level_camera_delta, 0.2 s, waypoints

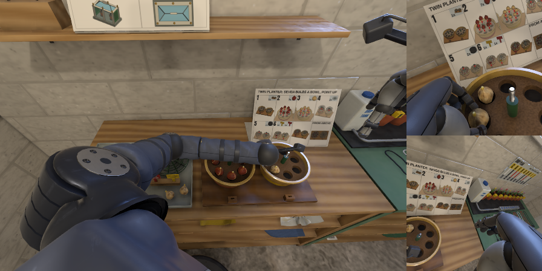R 364 235 269, 0 100 0, 68 0 73, 96, tips 15 -12 123, 21 106 124, 4 106 125, -13 107 122, -28 104 102. L 286 587 413, 37 93 3, -3 4 -100, 15, tips 15 -25 124, 16 -66 125, 6 -45 63, -10 -42 56, -22 -41 51. Base. Head 43 47. Camera 698, 0 73 68, 100 0 0

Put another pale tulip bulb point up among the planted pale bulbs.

R500500500 L501508500500500500485t502489498i501510497m500500500r500500500l500500500 B500500500
